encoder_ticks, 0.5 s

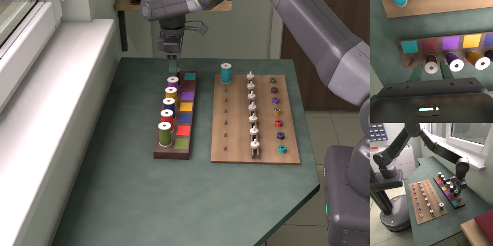R joints 32 65 49 0 67 -39, 600 -417 70, 0 1 -100, -11 99 1, 43. Torso joints 414. Camera 309 893 813, 16 -81 -57, -98 -18 -2
2415,2784,2602,2051,2807,1608,43,414

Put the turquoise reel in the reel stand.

2419,2756,2602,2051,2835,1603,43,414
